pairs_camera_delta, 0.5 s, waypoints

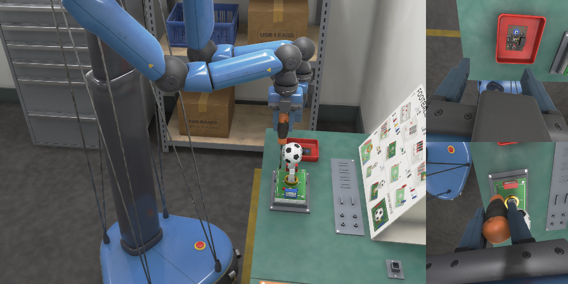R 208 -48 1458, 3 80 60, 99 4 -10, 33. L 289 -102 1648, 4 83 55, -27 54 -80, 81. Base. Camera 1045, -3 -80 -60

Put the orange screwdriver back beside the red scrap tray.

R: position x=+6 y=-35 z=-21 rotation rx=+10.2 ry=-2.6 rz=-2.1 grip=-33 | L: position x=-22 y=-29 z=-70 rotation rx=-10.5 ry=+25.7 rz=+11.4 grip=-17 | base forward=+0 left=+0 turn_left=+0.0
